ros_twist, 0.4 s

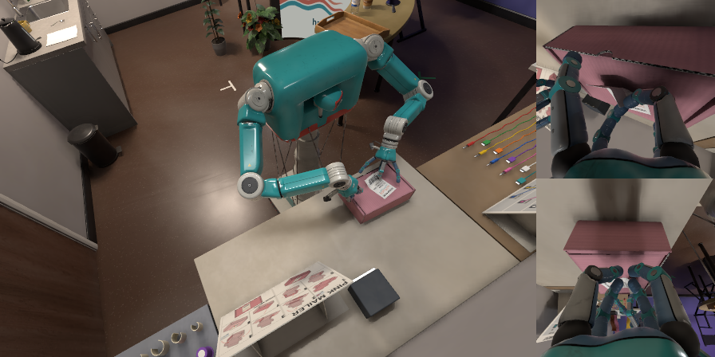R 427 -85 124, 4 47 -88, -66 68 33, 14, tips 0 -14 123, 14 0 123, 0 14 123, -13 0 123. L 420 67 102, 36 -49 -79, -46 65 -61, 0, tips 0 6 110, 76 0 122, 0 -3 111, -75 0 122. Base. Camera 765 -564 1035, -53 21 -82, 51 85 -11

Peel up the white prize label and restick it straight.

right_twist: {linear: {x: 0.000, y: 0.000, z: 0.000}, angular: {x: 0.00, y: 0.00, z: 0.00}}
right_gripper: {position: 0.015}
right_thumb: {thumb_x: 0.000, thumb_y: 0.000, thumb_z: 0.000}
right_index: {index_x: 0.000, index_y: 0.000, index_z: 0.000}
right_middle: {middle_x: 0.000, middle_y: 0.000, middle_z: 0.000}
right_ring: {ring_x: 0.000, ring_y: 0.000, ring_z: 0.000}
left_twist: {linear: {x: 0.011, y: -0.005, z: 0.000}, angular: {x: 0.01, y: 0.01, z: -0.21}}
left_gripper: {position: 0.000}
left_thumb: {thumb_x: 0.000, thumb_y: 0.000, thumb_z: 0.000}
left_index: {index_x: 0.000, index_y: 0.000, index_z: 0.000}
left_middle: {middle_x: 0.000, middle_y: 0.000, middle_z: 0.000}
left_ring: {ring_x: 0.000, ring_y: 0.000, ring_z: 0.000}
cmd_vel: {linear: {x: 0.000, y: 0.000}, angular: {z: 0.000}}
